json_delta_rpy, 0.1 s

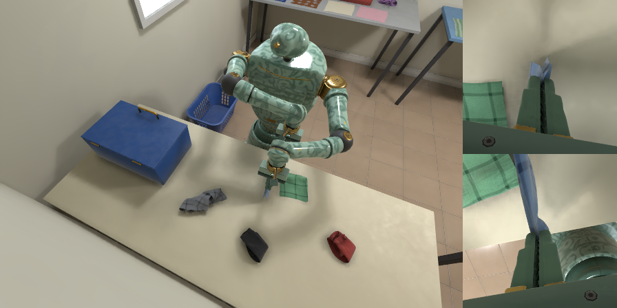R 423 137 137, 8 4 -100, 1 -100 -4, 2. L 650 135 137, 20 3 -98, 0 -100 -3, 2. Base. Camera 1077 148 960, -51 -23 -83, -42 91 1

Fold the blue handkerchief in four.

{"right": {"position": {"x": 0.0, "y": -7.3, "z": -6.3}, "rotation": {"roll": 1.3, "pitch": -0.2, "yaw": 0.0}, "grip": 0.03}, "left": {"position": {"x": 0.5, "y": -7.1, "z": -5.8}, "rotation": {"roll": 1.2, "pitch": 0.1, "yaw": 0.0}, "grip": 0.03}}
